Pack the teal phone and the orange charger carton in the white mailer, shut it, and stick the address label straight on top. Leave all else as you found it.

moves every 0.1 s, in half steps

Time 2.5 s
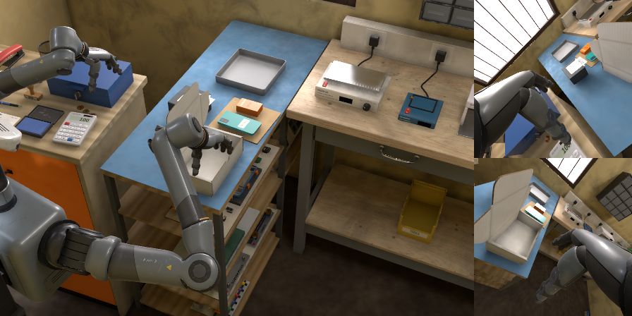C544 R471794551499600500555500584096t517487622i529606624m506607625r482607621e472796455 L388780626499600500445500417096t517513622i529394623m506393625r482393621e296776599

hold
L497490489
L492476473
L487458458
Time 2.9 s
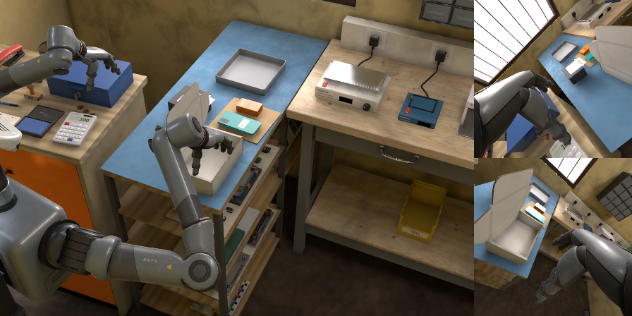C544 R471794551499600500555500584096t517487622i529606624m506607625r482607621e472796455 L387776623499600500445500417096t517513622i529394623m506393625r482393621e295775599

L484446444
L482436434e493458490
L479434431e481434480
L479434431e478430474
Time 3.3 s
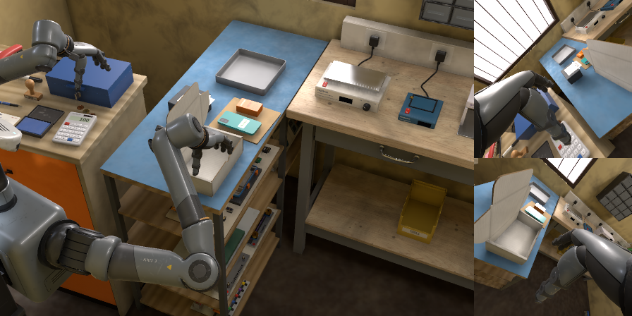C544 R471794551499600500555500584096t517487622i529606624m506607625r482607621e472796455 L383763609499600501445500417096t517513622i529394623m506393625r482393621e293766596

L479438434e483438474
L482448445e488450478
L489460459e491460481
L492476476e494474486
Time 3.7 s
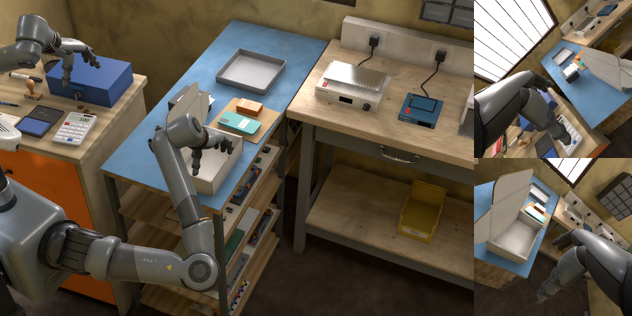C544 R471794551499600500555500584096t517487622i529606624m506607625r482607621e472796455 L380753598499600501445500417096t517513622i529394623m506393625r482393621e290754591

hold
L500498500
hold
L500500500
